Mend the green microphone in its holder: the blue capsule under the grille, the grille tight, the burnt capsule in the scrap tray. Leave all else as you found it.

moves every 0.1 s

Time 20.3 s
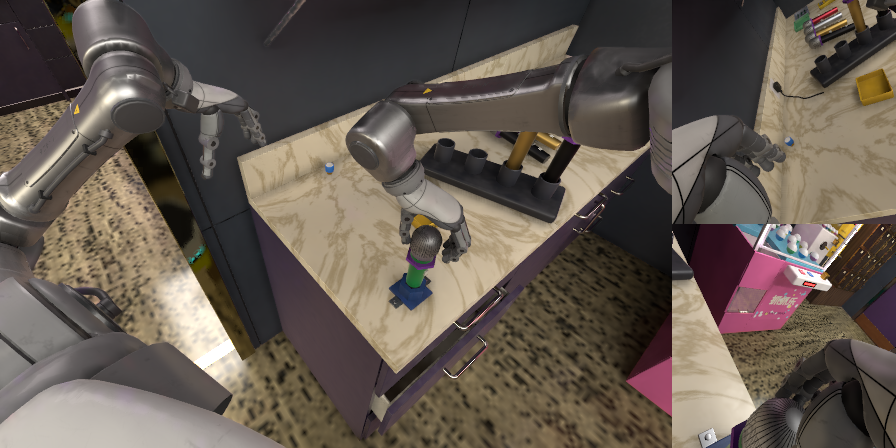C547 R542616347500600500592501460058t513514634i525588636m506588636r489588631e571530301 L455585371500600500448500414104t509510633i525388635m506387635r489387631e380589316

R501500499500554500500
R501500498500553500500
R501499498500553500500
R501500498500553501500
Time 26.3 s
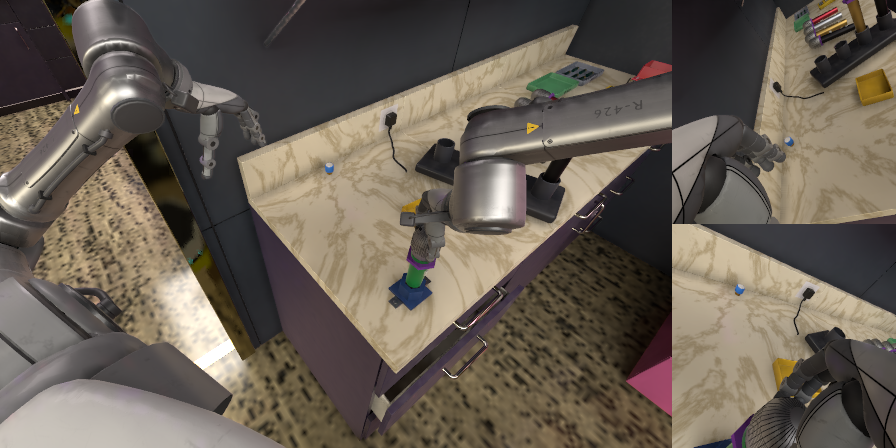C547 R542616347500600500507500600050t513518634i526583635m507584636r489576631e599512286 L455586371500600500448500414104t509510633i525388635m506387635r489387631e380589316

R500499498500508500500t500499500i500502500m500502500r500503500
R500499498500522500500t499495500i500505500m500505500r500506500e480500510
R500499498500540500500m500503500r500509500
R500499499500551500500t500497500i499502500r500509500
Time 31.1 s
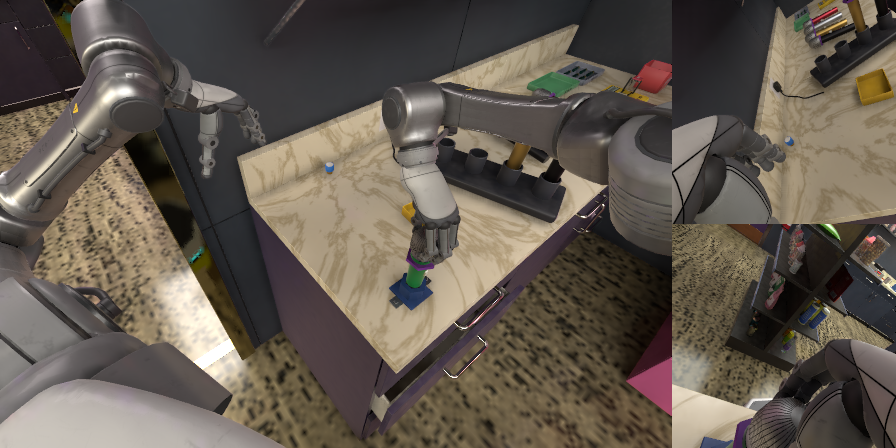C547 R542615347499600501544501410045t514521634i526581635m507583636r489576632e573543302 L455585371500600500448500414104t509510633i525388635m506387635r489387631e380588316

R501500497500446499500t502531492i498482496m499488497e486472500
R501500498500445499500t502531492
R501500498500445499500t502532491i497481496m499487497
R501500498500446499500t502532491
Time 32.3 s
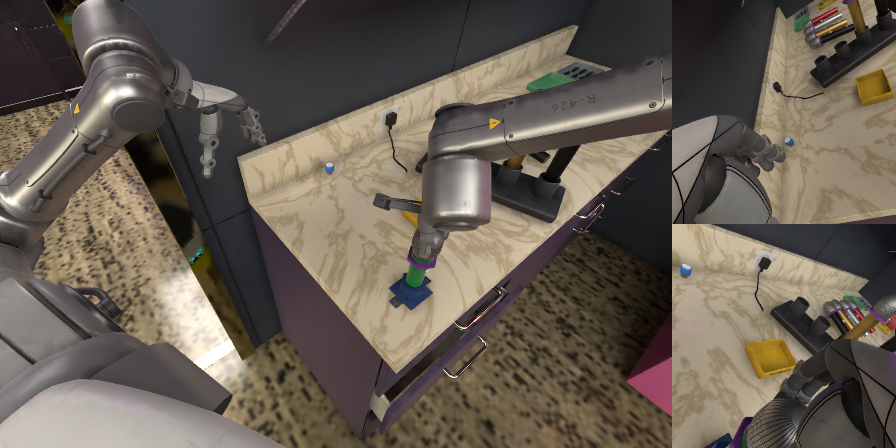C547 R542616348501600500529500596045t514521634i525581635m507583636r489576632e592512290 L455585371500600500448500414104t509510633i525388635m506387635r489387631e380589316

R501498498500462501500t502534490m500487497
R501496498500483501500t502533490i498480495
R500493498t502533490
R499489498t502533490
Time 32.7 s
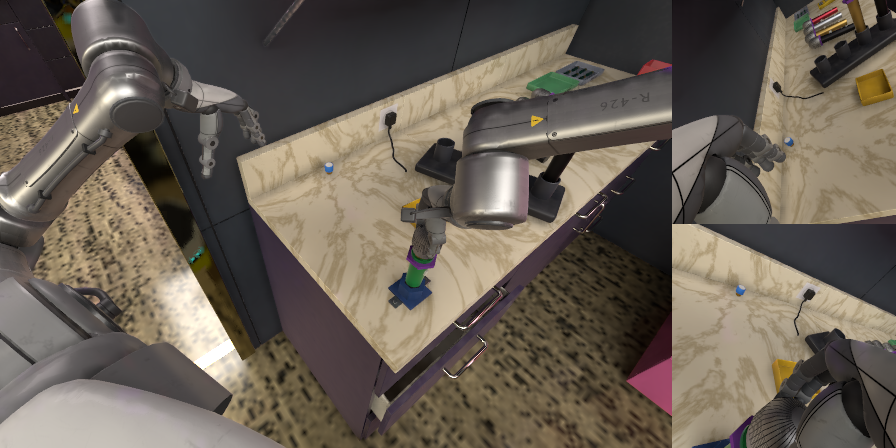C547 R541614347500600499505501600045t514521634i525581635m507583636r489576632e599511285 L455585371500600500448500414104t509510633i525388635m506387635r489387631e380589316

R499491498t502533490
Rt502533490
R501498498t502532491
Rt502532491i498481496
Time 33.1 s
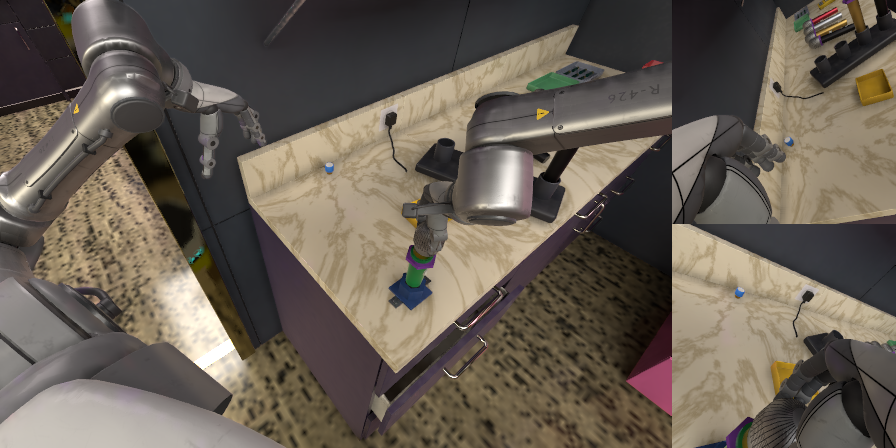C547 R542612347500600499505501600045t514521634i525581635m507583636r489576632e600509284 L455585371500600500448500414104t509510633i525388635m506387635r489387631e380589316

Rt501532491i498482496
Rt501531491
Rt501531491
R500499499t501531491
Rt501532491m500487496
Rt501532491
Rt501532491
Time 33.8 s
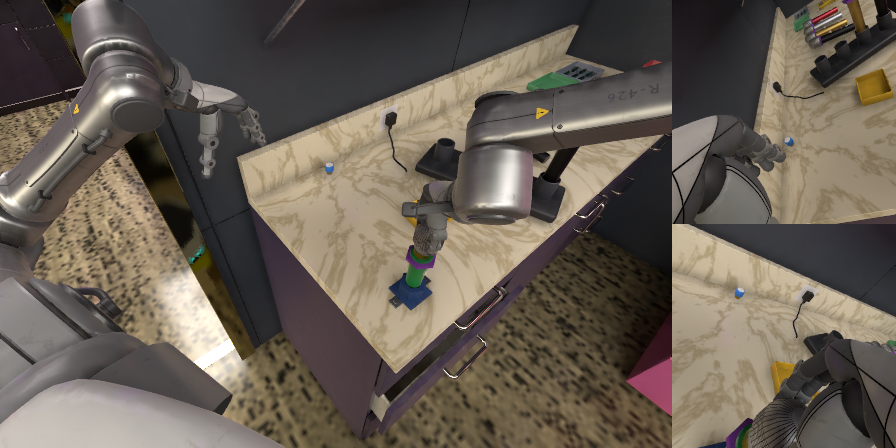C547 R541612348500600499505501600045t514521634i525581635m507583636r489576632e599509284 L455585371500600500448500414104t509510633i525388635m506387635r489387631e380589316

Rt501532491
R500495498t501532491i498481496
R500484498t501532491
R505474501501499500500t501532491
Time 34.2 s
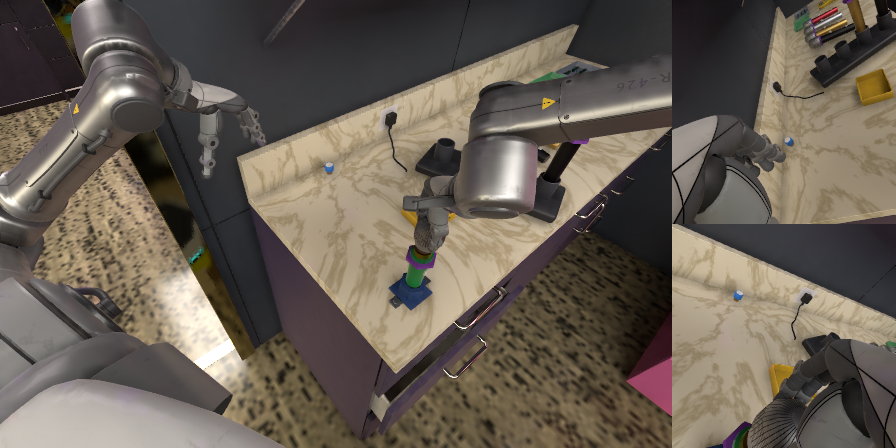C547 R541608348500600500505500600045t514521634i525581635m507583636r489576632e600508283 L455585371500600500448500414104t509510633i525388635m506387635r489387631e380589316

R520474509500497500500t501532491
R535482517500496500500t501532491e520498485
R543498522500496501500t501532491
R543513523500496501500t501531491
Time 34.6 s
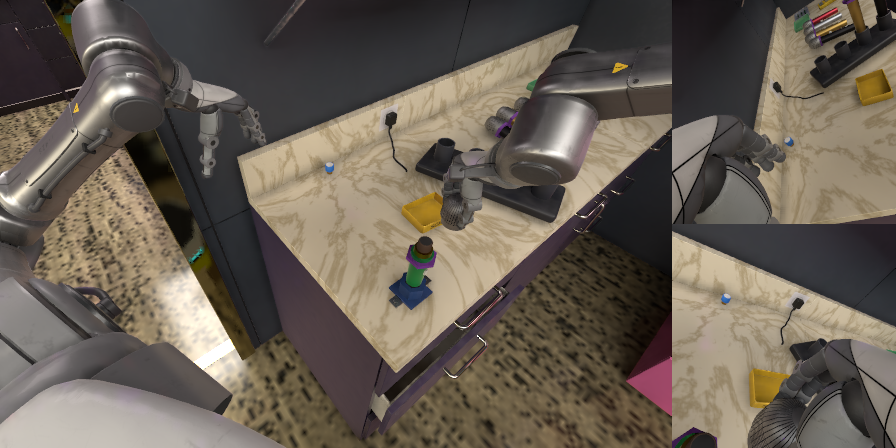C547 R556603356500600499499501600045t514521634i525581635m507583636r489576632e608506278 L455585371500600500448500414104t509510633i525388635m506387635r489387631e380589317

R540526520500496500500t501531491
R534534517501496500500t501531491
R529539515501496500500t501532491
R528542513501496500500t501532491
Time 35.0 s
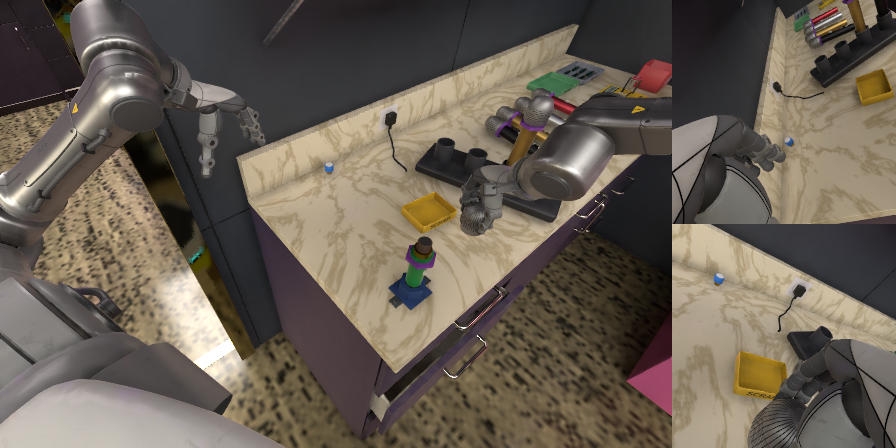C547 R570618364500600499493501600045t514521634i525581635m507583636r489576632e615521278 L455585371500600500448500414104t509510633i525388635m506387635r489387631e380589316

R527544512501496500500t501531491
R526546512501496500500t501531491
R524546512501496500500t501531491
R522545511501496500500t501531491
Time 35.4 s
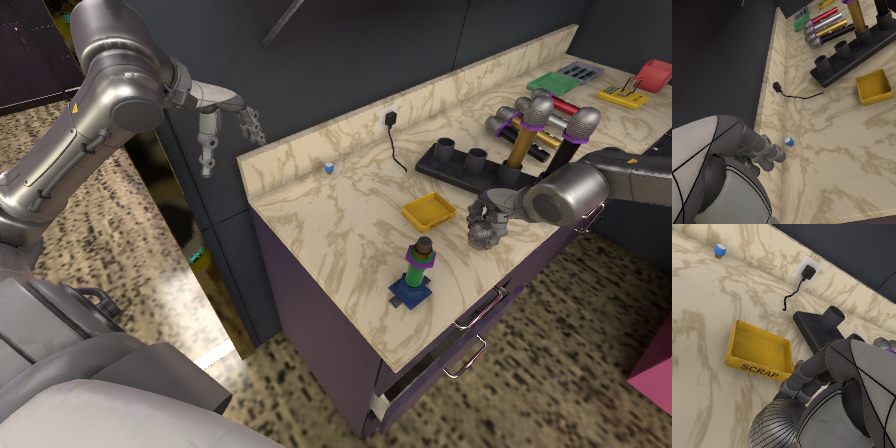C547 R581638370500600499487501599045t514521634i525581635m507583636r489576632e619541279 L455585371500600500448500414104t509510633i525388635m506387635r489387631e380589316

R517540508501496500500t501531491
R510533503t500531491
R504523500501499500500t500531491
R500513499t500531491
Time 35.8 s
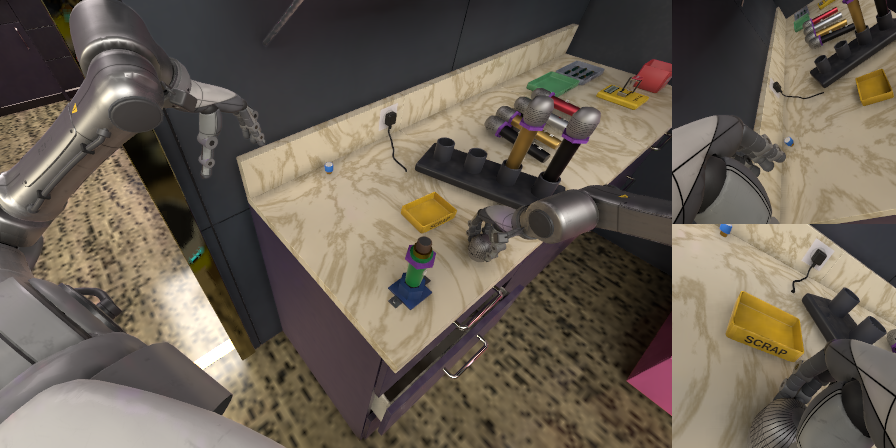C547 R585651372500600499484501599045t514521634i525581635m507583636r489576632e619557278 L455585371500600500448500414104t509510633i525388635m506387635r489387631e380589316

Rt500531491
R499500498t500531491
Rt500532491
Rt500532491
Rt500521495i499488497m500491498 Lt500498501i500502501m500502500r500503500
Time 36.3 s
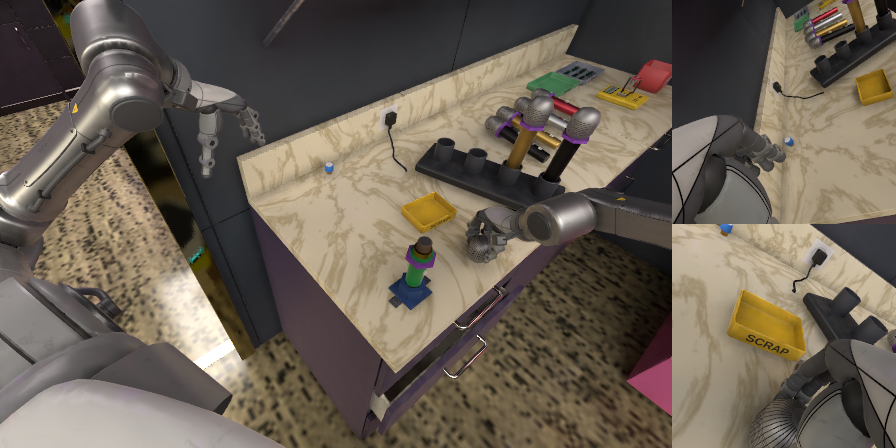C547 R585651372500600500484500599045t514521634i525580635m507583635r489576632e619558279 L455585371500600500448500414104t509510633i525388635m506387635r489387631e380589316

Rt500505500i500497500m500498500 Lt501494501i500506501m500506500r500506500e497494499
Rt500499500i500501500m500501500 Lt501491500i500509500m500509500r500509500e494489498
Rr500501500 Lt502490500i500508499m500510500r500510500e493488498
Ri500501500m500501500r500502500 Lt502490500m500511500r500510500
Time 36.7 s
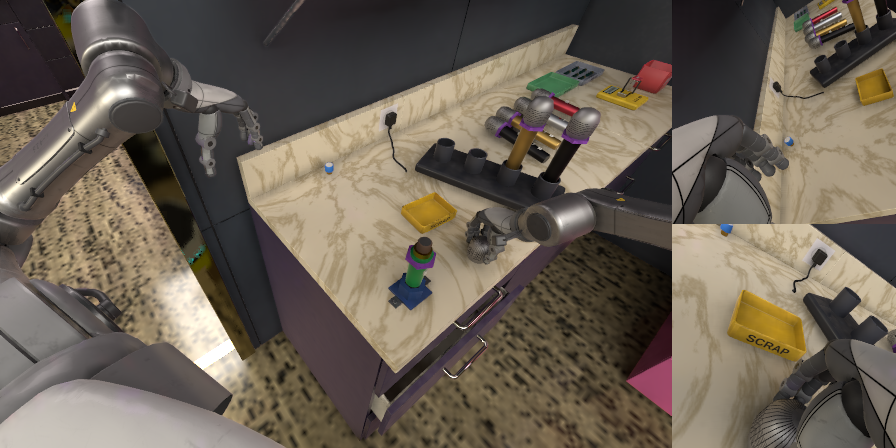C547 R584651372500600500484500599049t513518634i526582635m507584636r489576632e619558279 L455585371500600500448500414086t510500634i525399636m506397635r489396631e377585315

Rt500500499i500501500m500501500 Lt502490500i500505499m500511500r500510500e498494500
R500495499t500497500i500504500m500504500r500504500 L504499498500502500500t502490500i500507500m500511500r500510500
R500484499t499492500i499508500m500507500r500510500 L515502496500507500500t502490500i500510500m500510500r500511500
R499472498500501502500t498491500i499509500m500509500r500514500e504483498 L528506494500513500500t502490500i500511500m500510500r500511500
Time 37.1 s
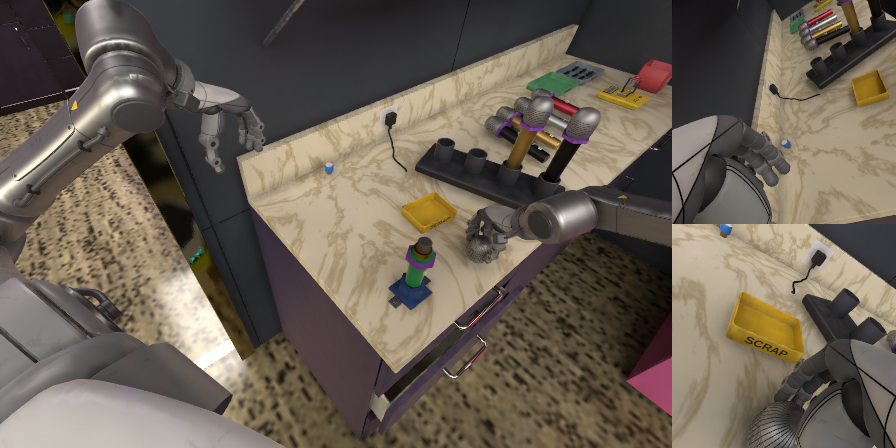C547 R585649372500600500484500599056t513515634i525586635m507589636r489582632e620556278 L457586371500600500445500417063t512488634i525407635m506411635r489410631e377584316

R496464495499505510500t499491500i500510500m500510500r500514500e510483492 L540509492501518500500t501496500i500511500m500505500r500505500
R490465491498510518500t499494500r500509500e516493484 L548510490501522499500t500498500i500505500m500505500r500504500
R481478484499514525500i500503500m500503500 L552511489500524499500t500498500i500504500
R473492478500516529500m500499500 L552511489500524499500t500494500i500503500
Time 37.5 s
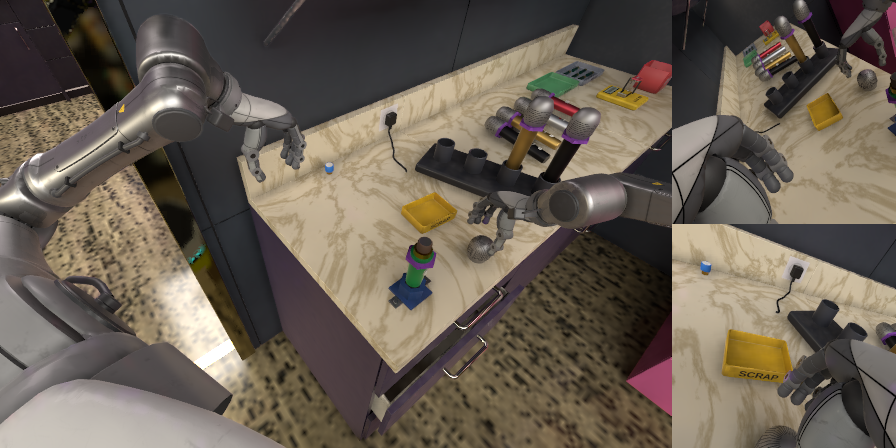C547 R579636369477597500497499600075t511506634i525596636m507598636r489596632e626551273 L476591368499600500422499437049t513483634i525416635m506418635r489417631e384583325

R470498474501517531500 L551511488500524499500t500501500i501500500e533509528
R471500472503517530500 L549511487500523499500t500499500i500501500e536513526
R473501471505515528500 L545510486500522499500e536513524
R475500470506513526500e500484501 L542509487500520499500t500499500
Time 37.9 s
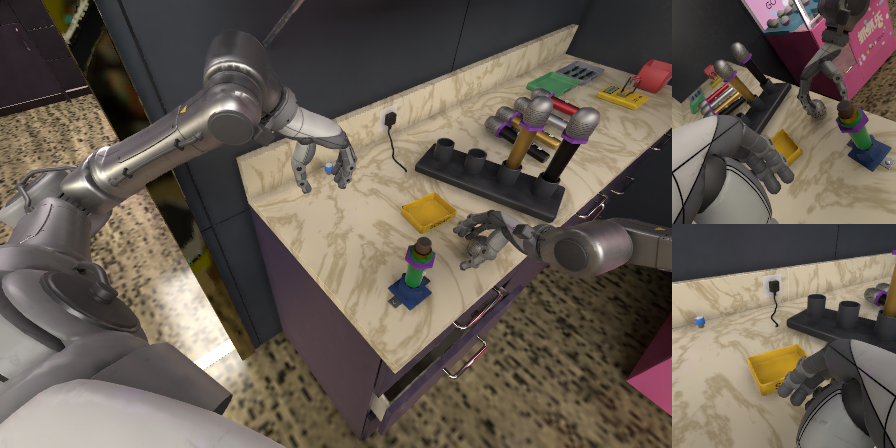C547 R566635359440579514521499598075t511505634i525596636m507597636r489596632e631551266 L496596363499600500406499466046t513480634i525418635m506419635r489417631e397587336

R476501466507514527500 L543510486500521499500
R477502462509516527500 L546511484500523499500
R480504461510516526500 L550512481500524499500
R484503466510514523500 L551511480500524499500
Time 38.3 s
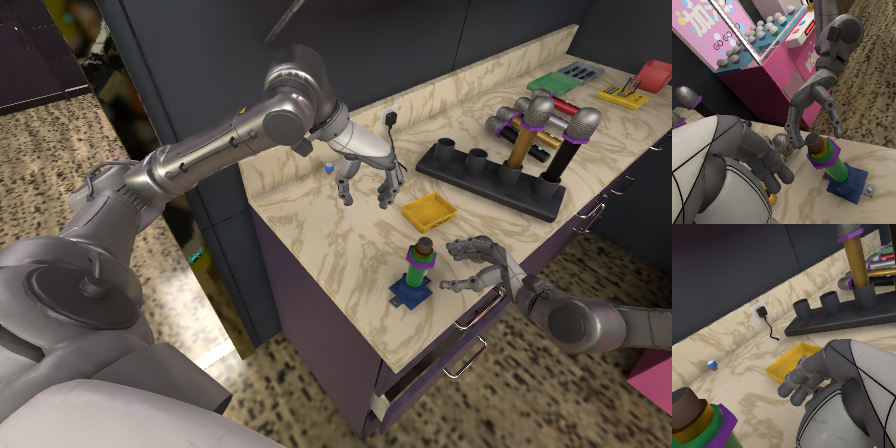C547 R556635346421549537542499591075t511506634i525596636m507597636r489596632e634556262 L516601358499600500400499498045t514480634i525419635m506419635r489417631e415591345

R489502477508509516500 L549511479500524499500e551512514
L547511480500523499500e552511511
L541510482500520499500
L532508486500516499500
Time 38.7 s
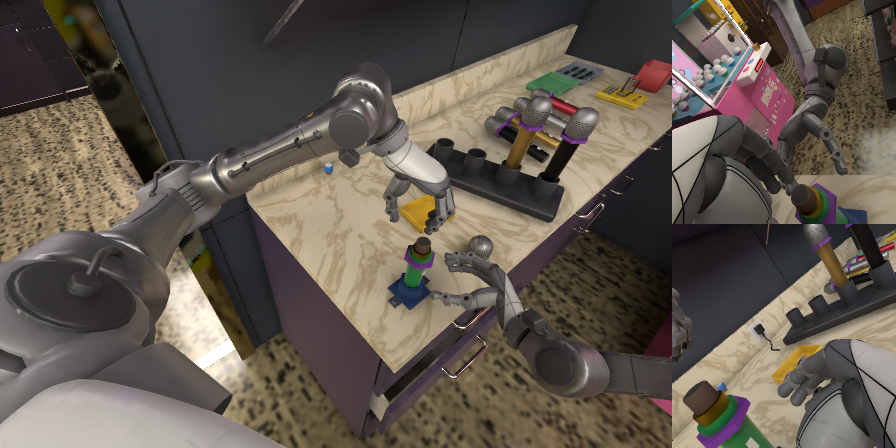C547 R553635341419535546550500587075t511506634i525596636m507597636r489596632e635566258 L535606350499600500405499531045t514480634i525419635m506419635r489417631e435594351

L519504490500511499500
L507500495
L500499498
hold
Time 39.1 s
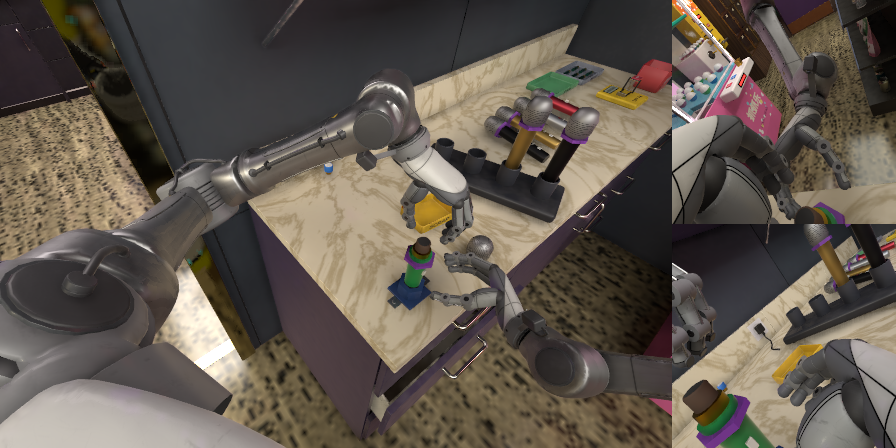C547 R553635341419535546549500587075t511506634i525596636m507597636r489596632e635566258 L540607348500600500409500541045t514480634i525419635m506419635r489417631e441595352

R499499499
hold
R496501501t500503500i500498500m500498500r500498500 L500502499t500498500i500501500m500501500r500502500
R487505506t501506500i500495500m500494500r500495500 L500511499t500496500i500502500
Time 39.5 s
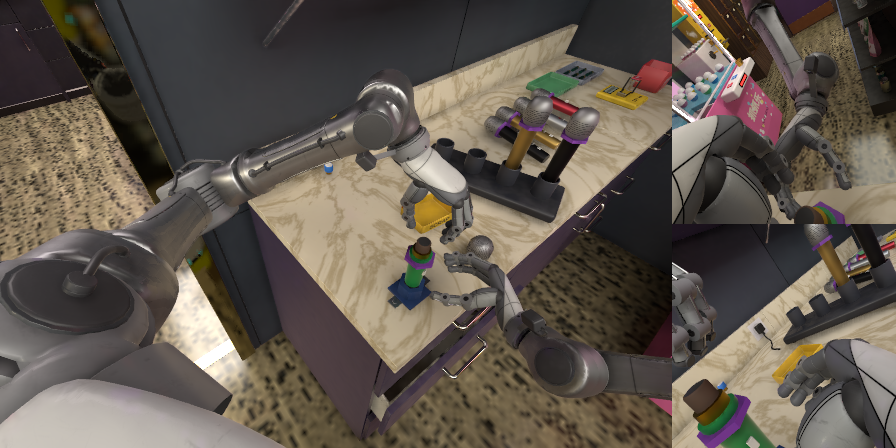C547 R552635341419535546549500587074t511506634i525595636m507596636r489596632e634567258 L540608348500600500409500540045t514480634i525419635m506419635r489418631e440595351

R477509512t501509500i500491500m500491500r500492500 L500519499t500501500i501500500r500501500
R473510515t502510500i500490500m500489500r500490500 L499519500t500501500i501500500
R476509513t502511500i500489500m500489500r500489500e482512519 L499515500t500501500i500500501
R486505506t502510501i500489500m500489500r500489500e488506513 L499511498t500499500i499501500
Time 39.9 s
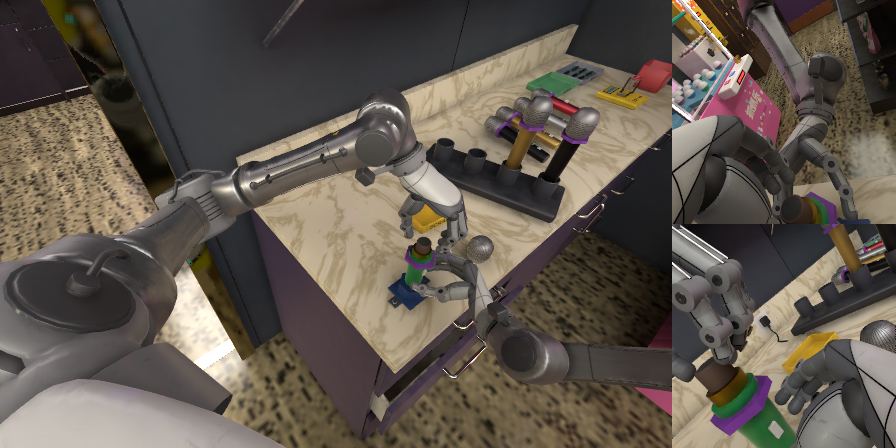C547 R543640347418535546549500587050t513518634i525584636m507584636r489584632e628572265 L540616348500600499408500540044t514480634i525419636m506420635r489419631e439599349

Rt501509501i500489500m500490500r500489500 L500507497
Rt501509500i500494500m500494500r500494500 L501502498501500500500
Rt501504500i500494500m500494500r500494500
R500499499t500504499i500497499m500498499r500494500 L500499499
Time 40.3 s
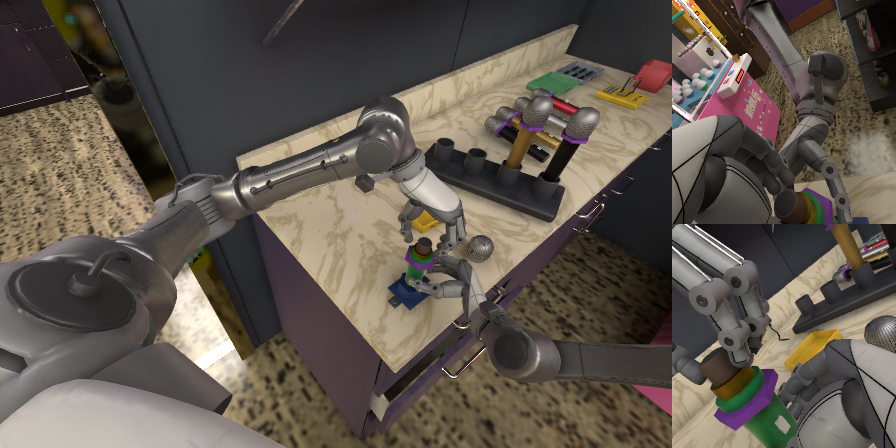C547 R542640347419535546549500587034t514525635i525575636m507575636r489574632e627573267 L540617348500600500409500540043t514479634i524420635m506420635r489419631e439600348

Rt502520494i499488496m499494497
Rt504536487i498481494m499490496
Rt505542482i497477492m499488495r500492498
Rt505541483r500492497
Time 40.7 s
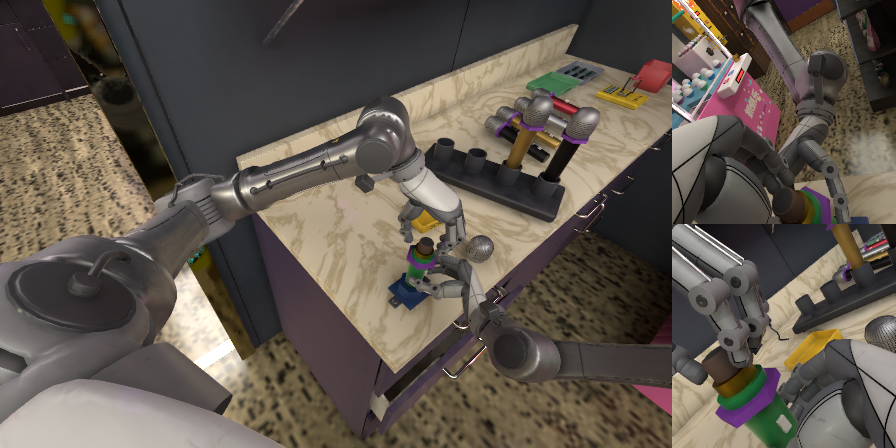C547 R542640347419536546549500587030t515527634i525574635m506574635r489571632e627572267 L540617348500600500409500540043t514479634i524420635m506420635r489419631e439600348

Rt504540483i497476492m500487496
Rt504540483
Rt504539484r500493498
Rt503536486i499477493m500488496r500494498
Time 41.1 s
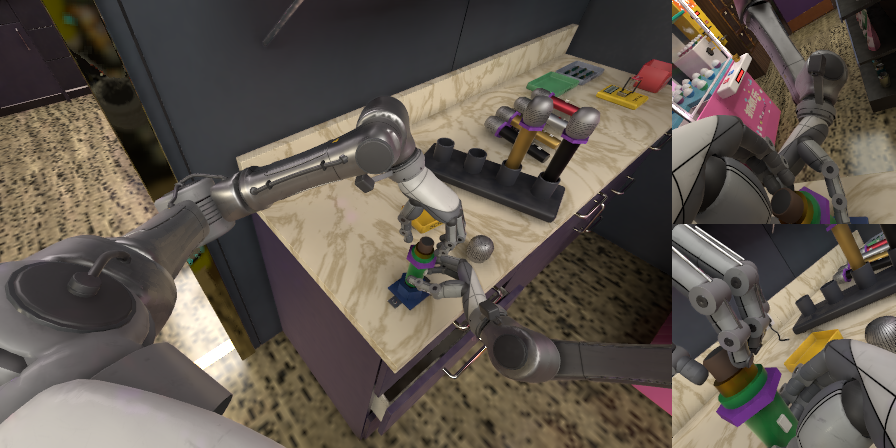C547 R542640347419535546549500587030t515528634i524574635m506574635r488570632e627573267 L540617348500600500409500540043t514479634i524420635m506420635r489419631e439600348

Rt503535487i499479493
Rt503533488i498480494m500489496
Rt502532488i498481494
Rt502531489i498482494m500490496r500495498 L500499498
Rt502530490i498482495m500490497 L500498497
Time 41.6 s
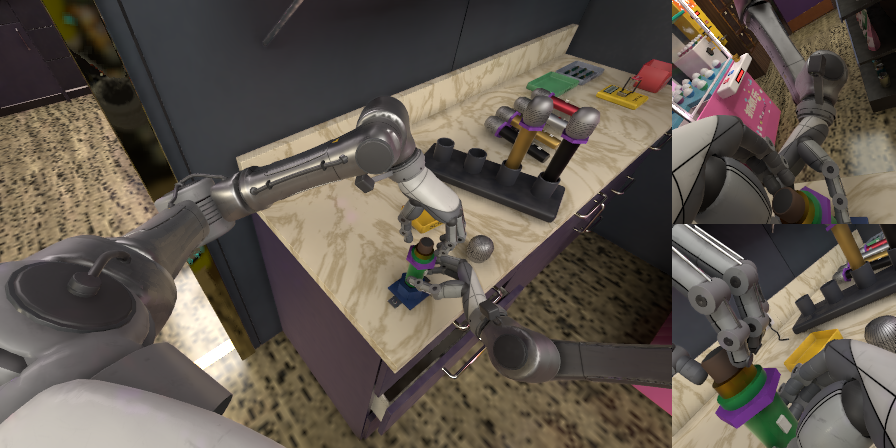C547 R542640347419535546549500587031t515527634i525573635m507574635r488570631e627573267 L540617348500600500409500540043t514479634i524420635m506420635r489419631e439600348

Rt502530490
Rt502530490i498483495r501496499
Rt502530490
Rt501529491m499491497 Lm500501500r500501500
Rt501529491r500496499 Lt501496500i500504500m500504500r500504500
Rt501529490 L502499498t501493500i500507500m500507500r500508500
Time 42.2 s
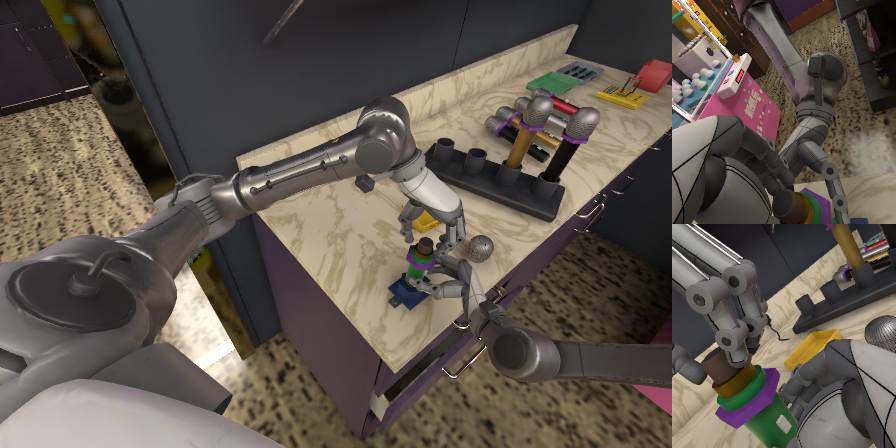C547 R542640347419535546549500587031t515527634i525573635m506574635r489570631e627573267 L541617348500600500409500540038t514477634i524423635m506422635r489422631e439600348

Rt501530490 Lt502490500i500510500m500510500r500510500
Rt502532489i498482494m500490496 Lt502490500m500510500r500510500
Rt502534488i498480494 Lt500494499i500504499m500502499r500506500
Rt502535487m500489496r500495499 L500499499t501481494i499510497m500505498r500504500
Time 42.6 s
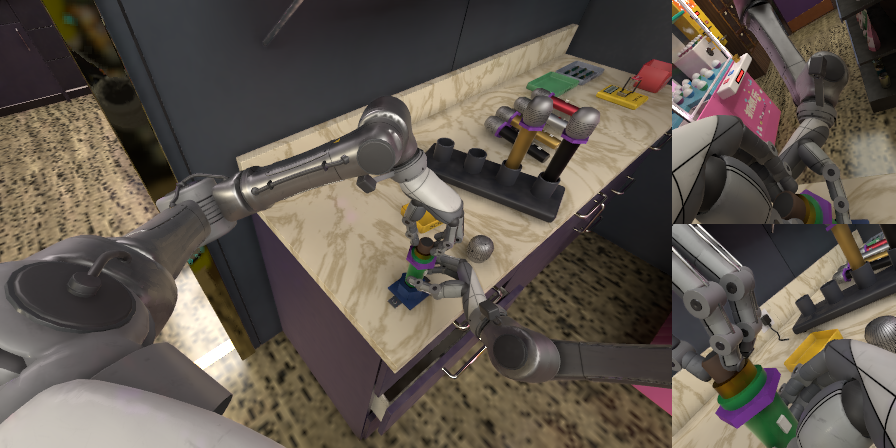C547 R542640347419535546549500587030t515527634i525573635m506574635r489570631e627573267 L541617347500600500409500540022t515468634i525431635m506429635r489432631e440600348

Rt502535487i498480493 Lt503468486i498518493m500509495
Rt502535487 Lt503469487m500510496
Rt502535487 Lt502475491i498516495r500501500
Rt502535487 Lt502476491r500502500
Rt502535487 L501497498t502476491
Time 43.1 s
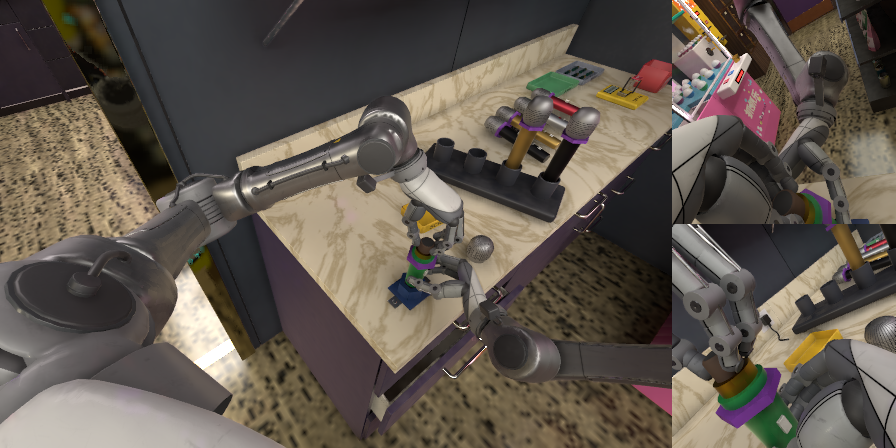C547 R542640347419535546549500587030t515527634i524573635m506574635r488570631e627572267 L541617348500600500409500540019t516466633i525432635m506430635r489435631e440600348

Rt501535487 L501495498t502476491i498515495m500510497
Rt501535487 L500493498t502475491
Rt501535488 L500490498t502472489i498517494m500511496
Rt501535487i498480494 L500488499t502470487i498519493m499512495
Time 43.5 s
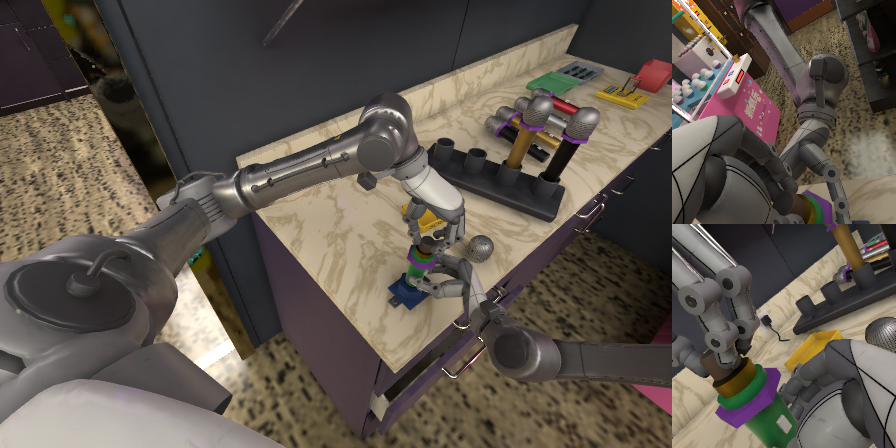C547 R542639347419535546549500587030t515527634i525573635m506574635r488570631e627572267 L541615347500600500409500540019t516466633i525432635m507430636r489436631e440599349

Rt501535487 L500486499t503469487i498521493m499514495r500502500
Rt501534488i498481494 L500484499t503470488i498520493
R499500499t501534488m500490497 L500483499t502472489i497519493m500513495
R499499499t500533488 L500488498t502476491i497515495m500511496
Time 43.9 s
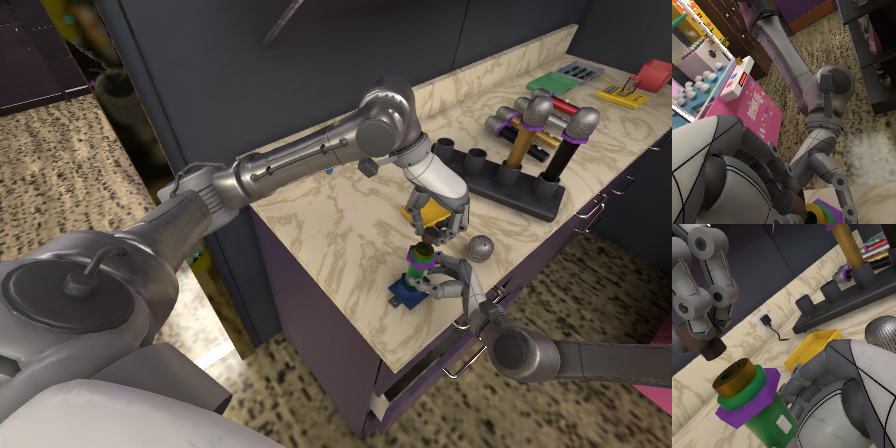C547 R542640347419535546549500587030t515527634i524573635m507574635r488570631e627573267 L541609348500600500409500540018t516466633i525433635m506431636r489438631e441596351

Rt500533488 Lt500484495i498510497m500508497
Rt500532489 Lt500486496i498509497
R499499499t500532489i499482494 Lt500487496m500507497
Rt500532489 Lt500487496i499508497
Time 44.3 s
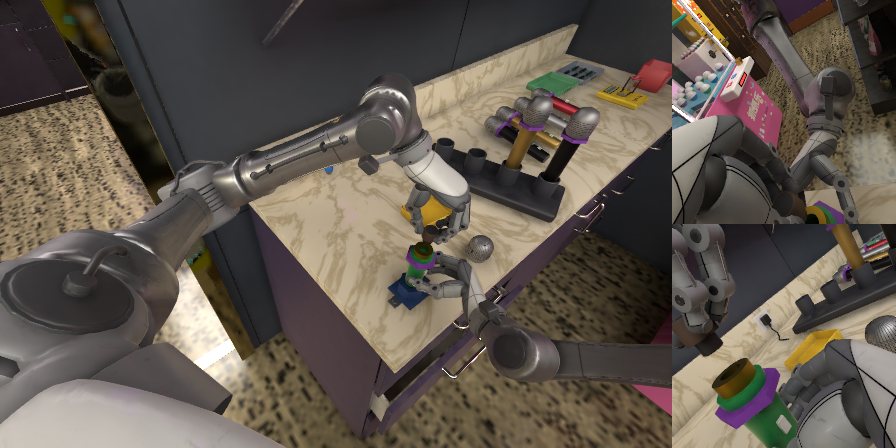C547 R541640347419536546549500587031t515527634i525573635m507574635r488570631e626573267 L541609347500600500409500540019t516467634i525433635m506431635r489438631e441595351

Rt500532489 Lt500485496
Rt500532489 L501499503500499500500t500484496i499509498
Rt500531489i497483495 L505499514500496500500t500485496i498508498
Rt500531489m499491497 L509501528500493500500t500486496
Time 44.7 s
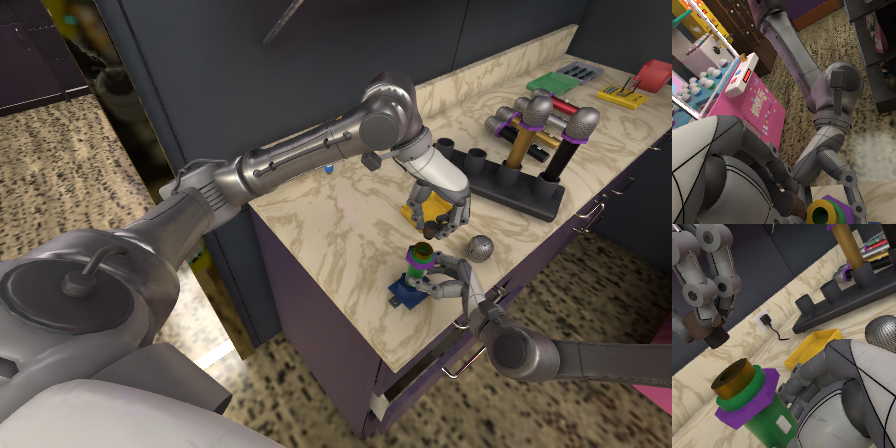C547 R541640348419536546549500587031t515527634i525573635m507574635r489570631e626573267 L543609352500600500407500537019t516467634i525433636m506431635r489438631e442595352

Rt500531489 L514504540500490500500t500485496
Rt500532489i498482494 L516508547501488500500t500483495i499509497
Rt500532489m500490497 L517514548501487500500t501481494i499511496m501508497
Rt499532489 L517519546501487500500t501480493
